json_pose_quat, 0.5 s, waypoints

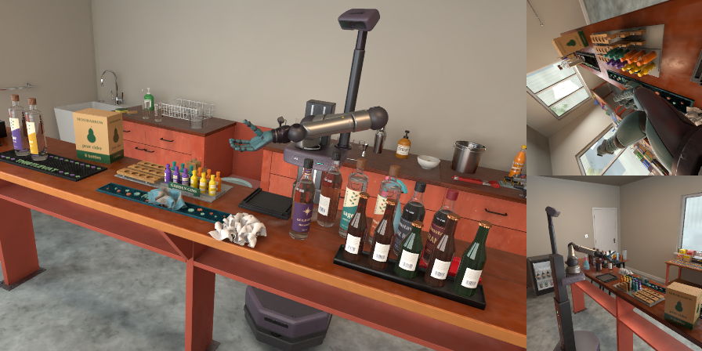R 490 -188 300, 63 -67 39, -5 -54 -84, 94, tips 15 -8 124, 21 101 125, 4 101 125, -13 101 121, -28 100 105. Base. Camera 1817 421 674, -88 -32 -35, -37 92 9
{"arm": {"position": [0.490, -0.188, 0.300], "rotation": [0.139, -0.305, 0.460, -0.822], "gripper": 0.094, "thumb": [0.015, -0.008, 0.124], "index": [0.021, 0.101, 0.125], "middle": [0.004, 0.101, 0.125], "ring": [-0.013, 0.101, 0.121], "little": [-0.028, 0.100, 0.105]}, "base": [0.000, 0.000, 0.000]}

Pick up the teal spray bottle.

{"arm": {"position": [0.514, -0.211, 0.285], "rotation": [0.202, -0.185, 0.497, -0.823], "middle": [0.004, 0.101, 0.126], "little": [-0.028, 0.101, 0.104]}}
